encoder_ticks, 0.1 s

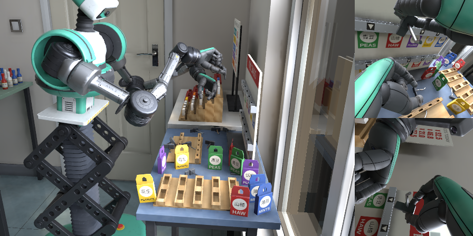R joints 63 5 -59 100 9 -60 -17, 565 162 316, 86 -3 -50, 17 96 23, 6, tips 15 32 124, 16 62 125, 6 45 62, -10 43 56, -22 42 51. L joints 20 32 -2 108 80 -72 27, 494 145 201, -19 -81 -55, -98 19 6, 8, tips 15 -30 124, 15 -64 126, 6 -43 74, -10 -40 66, -21 -39 59. Torso joints 255. Base. Camera 528 -1213 583, -11 94 -33, 99 11 0
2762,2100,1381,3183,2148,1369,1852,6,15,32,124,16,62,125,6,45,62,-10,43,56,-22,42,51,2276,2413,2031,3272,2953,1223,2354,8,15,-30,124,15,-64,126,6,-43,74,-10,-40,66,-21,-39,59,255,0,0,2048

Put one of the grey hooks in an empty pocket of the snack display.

2877,2045,1373,2994,2335,1431,1691,0,16,45,120,18,50,121,6,45,62,-10,43,55,-22,42,51,2276,2413,2031,3272,2953,1223,2354,8,15,-31,124,15,-64,125,6,-43,75,-10,-40,66,-21,-39,59,255,0,0,2048
